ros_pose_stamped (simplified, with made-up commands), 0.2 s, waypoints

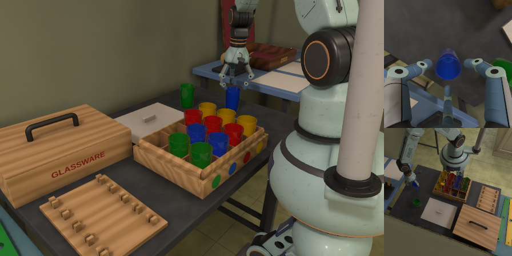R 322 -343 108, 0 0 -100, 100 0 0, 71, tips 0 -43 146, 38 22 147, -38 22 146. Base. Camera -26 707 482, 40 -79 -46, -89 -46 3
pose: {position: {x: 0.3215, y: -0.3427, z: 0.1077}, orientation: {x: 0.707, y: 0.707, z: 0.001, w: 0.000}}
gripper: {position: 0.0710}
thumb: {thumb_x: 0.0000, thumb_y: -0.0435, thumb_z: 0.1462}
index: {index_x: 0.0379, index_y: 0.0216, index_z: 0.1465}
middle: {middle_x: -0.0377, middle_y: 0.0216, middle_z: 0.1462}
base: {forward: 0.0000, left: 0.0000, turn_left: 0.000}

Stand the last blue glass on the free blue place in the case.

pose: {position: {x: 0.3217, y: -0.3428, z: 0.0949}, orientation: {x: 0.707, y: 0.707, z: 0.001, w: 0.001}}
gripper: {position: 0.0689}
thumb: {thumb_x: 0.0000, thumb_y: -0.0411, thumb_z: 0.1462}
index: {index_x: 0.0355, index_y: 0.0202, index_z: 0.1465}
middle: {middle_x: -0.0353, middle_y: 0.0200, middle_z: 0.1462}
